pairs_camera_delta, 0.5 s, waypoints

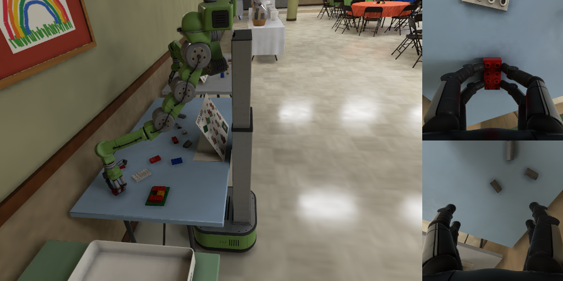R -237 -438 1878, 6 84 54, -95 22 -24, 126, tips 18 -74 147, 18 74 147, -18 74 147, -18 -74 147. L -487 251 1312, 6 84 54, 79 29 -54, 25, tips 18 20 146, 18 -21 146, -18 -21 146, -18 20 146. Base. Camera 1680, -6 -84 -54

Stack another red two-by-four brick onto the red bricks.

R: position x=+0 y=+0 z=+0 rotation rx=-0.1 ry=-0.3 rz=-0.5 ring ring_x=+0 ring_y=+0 ring_z=+0 | L: position x=+72 y=-15 z=-42 rotation rx=+1.0 ry=+15.8 rz=+10.5 grip=-15 thumb thumb_x=+0 thumb_y=-23 thumb_z=-10 index index_x=+0 index_y=+34 index_z=-17 middle middle_x=+0 middle_y=+34 middle_z=-17 ring ring_x=+0 ring_y=-34 ring_z=-17 | base forward=+0 left=+0 turn_left=+0.0
